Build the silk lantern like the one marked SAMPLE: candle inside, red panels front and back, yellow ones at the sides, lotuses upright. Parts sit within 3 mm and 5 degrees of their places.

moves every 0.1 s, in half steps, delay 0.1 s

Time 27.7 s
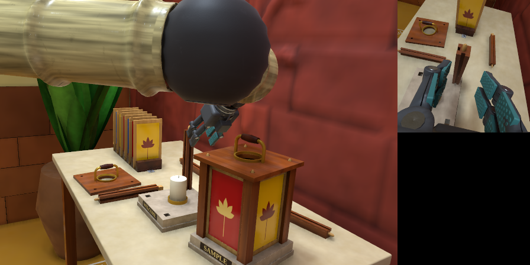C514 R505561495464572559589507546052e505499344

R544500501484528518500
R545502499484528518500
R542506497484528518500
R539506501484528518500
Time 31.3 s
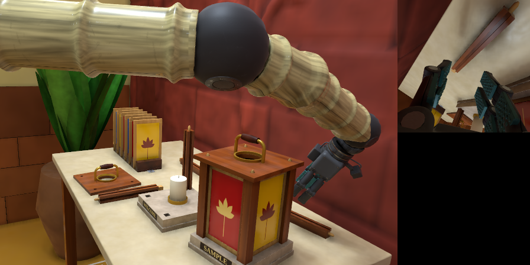C514 R575590473465583543448521417052e510499374

R526520485486528515500e501528522
R522516488487524513500e498532518
R516514489489518510500e499526516
R512508496494512506500e499512513
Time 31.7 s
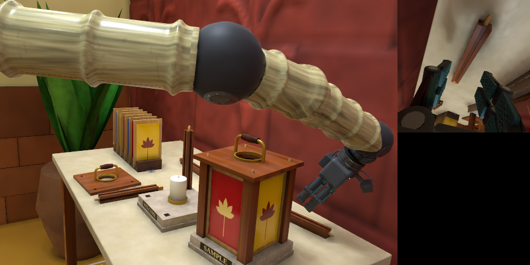C514 R580595469463584541430504428052e510505380

R505506496496506502500
R503498499499502502500
R500498500
hold
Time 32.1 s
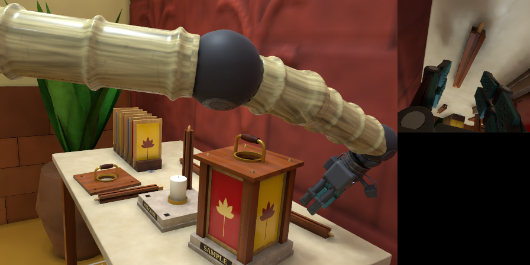C514 R582596468463584540426500432052e509507382

hold
hold
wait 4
R496518502
R495538504498500499500
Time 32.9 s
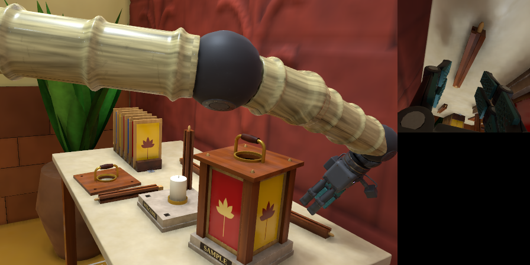C514 R582596468463584540426500432052e509507382

R493550507
R494550506
R495540504
R493528503
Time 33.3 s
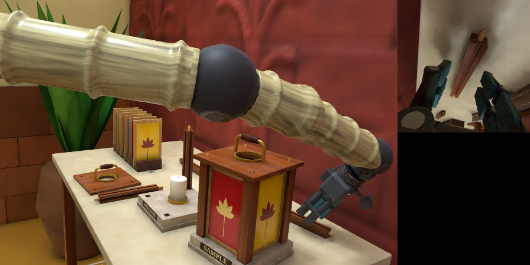C514 R581606469463584540426499432052e509513385

R496512502
R499502502
R499498502500500500460
R499500502500500500460
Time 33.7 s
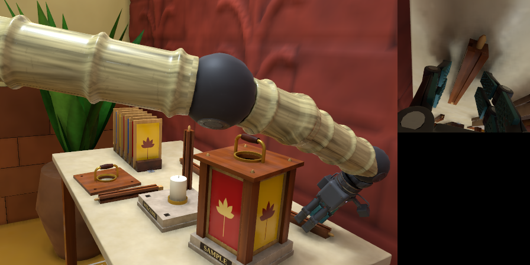C514 R581610470463584540426499432052e508515386

R500500500500500500460
R498498499500500500460
R498498499
hold
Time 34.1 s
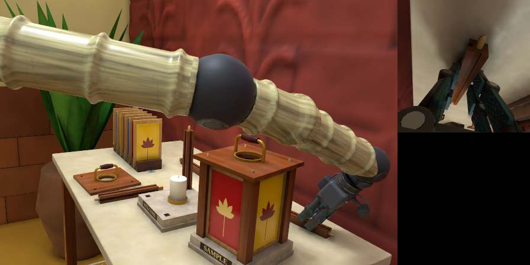C514 R580610470463584540426499432023e508515386

hold
hold
R495476504499500497500
R491454506500496493500
R480442514496490483500
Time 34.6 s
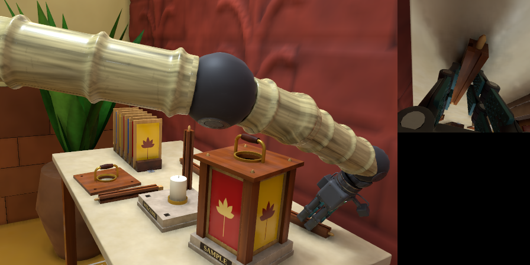C514 R580608470463584540426500432023e509514385

R469446521493484477500
R463448526493480472500
R463452526492480471500
R461452525492480471500
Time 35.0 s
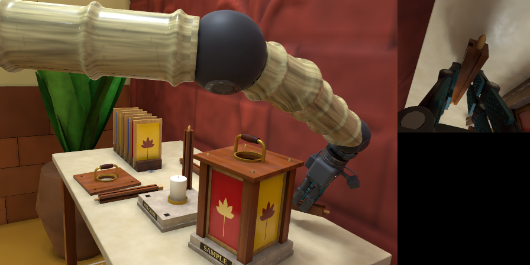C514 R574597474474591533435509425023e510498377

R459454524492480471500
R459456524492480471500
R457456528492480471500
R455456527493480472500
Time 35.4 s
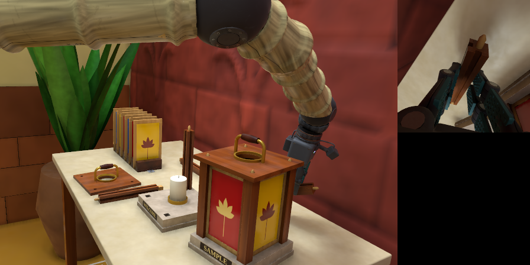C514 R566587480491597524450517415023e509482375

R455456524493480472500
R451456522493480472500
R450458521494480471500
R449460518494480471500
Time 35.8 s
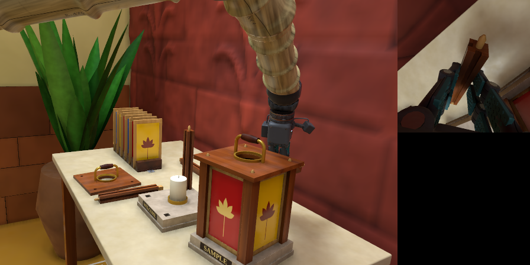C514 R556578485509598520468522408023e506467376

R448462515493478472500
R446464511494478471500
R445466506496480472500
R441468501496480472500
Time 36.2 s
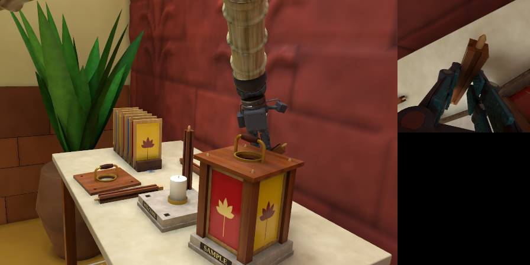C514 R545570488528594519489523403023e501451379

R441474497496480472500
R441478492499480471500
R441482489499478471500
R441484485496478472500
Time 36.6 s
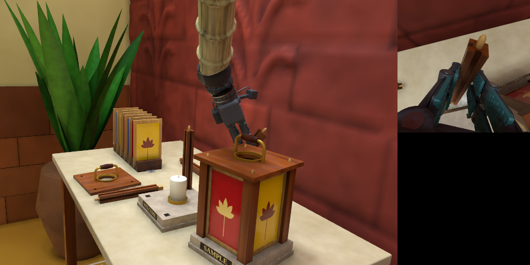C514 R532564487545586523509522403023e496440379

R442490481496478472500
R443494479496478472500
R444496477496480472500
R448500478496480472500
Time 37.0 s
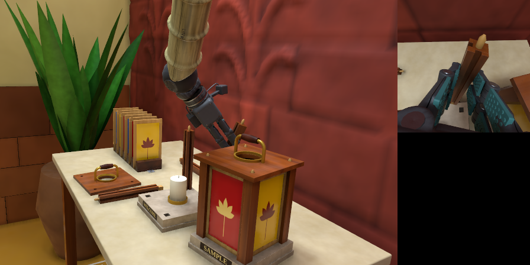C514 R519561483558575530530515406023e495437376

R450504479496480472500
R458508481498480473500
R470510484499484476500
R483510490499488483500
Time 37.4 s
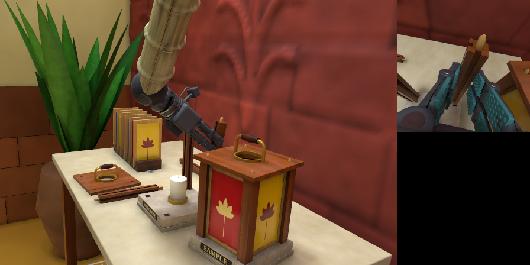C514 R508562478568563539546505411023e496440375

R490508496500492488500
hold
hold
hold
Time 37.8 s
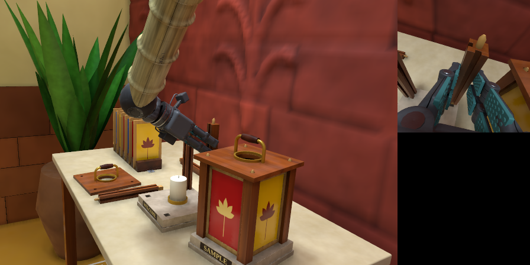C514 R506563477571556543552500415023e498443375

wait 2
R500500500
R500502500499500497500
hold
R500500500500500500500
hold
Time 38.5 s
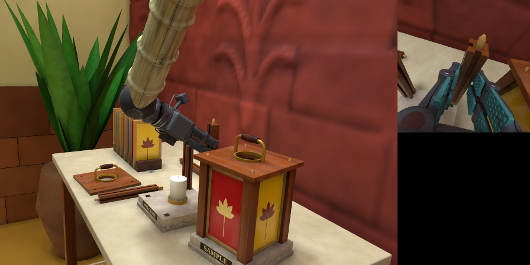C514 R506564477571555543552499415023e498444376

hold
R500510500
R500520500
R500522500501498498500
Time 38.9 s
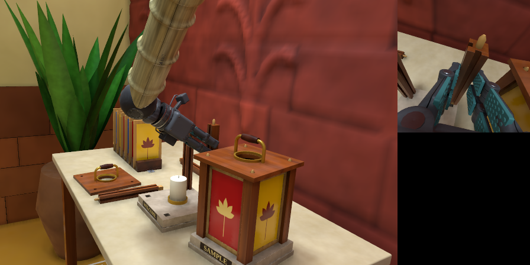C514 R506564476571556543552500414023e498444376

R500518500e505514508
R498516499
R497514501
R500512500
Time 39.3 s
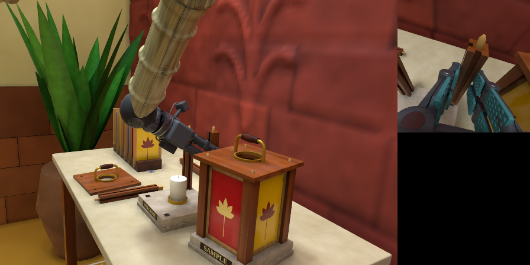C514 R506569476571555544553500415023e500448378

R500514500
R498516499
R497518501
R499520502
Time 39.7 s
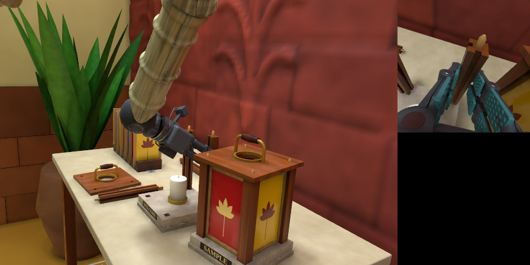C514 R506572476571555544553500415023e501451379

R500518500
R500510500
hold
hold
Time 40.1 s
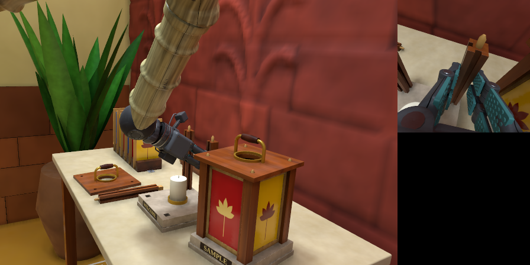C514 R506575476571555544553500415023e502454380

R500504500499500502520
hold
hold
hold
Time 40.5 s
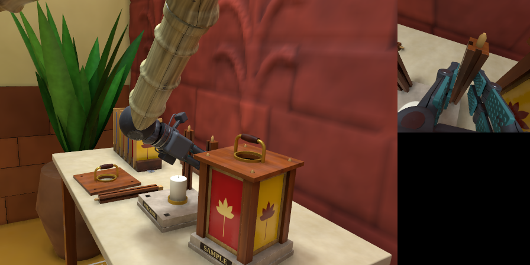C514 R506576476571555544553500415035e502454380

hold
hold
hold
R485484491
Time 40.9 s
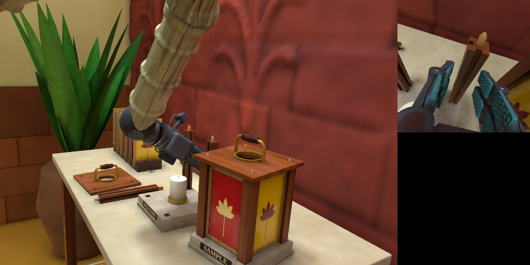C514 R506576476571555544553500415043e502454380

R467466482e490472487
R451446477497496498500e483452482
R447436479494490494500e475440483
R461440495489480491500
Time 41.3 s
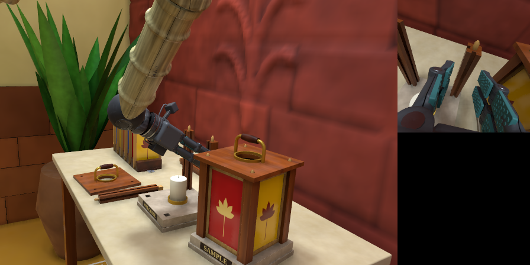C514 R498567472570555545555498416043e500448377

R481450512484472488508
R494458522482470487500
R497462524482470487500
R500466526483470485500
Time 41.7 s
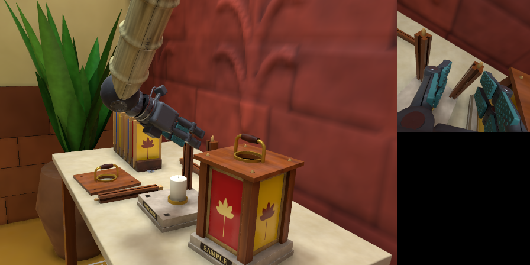C514 R494557475565554552570484430051e493435376

R502470527483470485500e467448515
R504474528483470485500e467450520
R503474530484470483500
R504476528484472483500
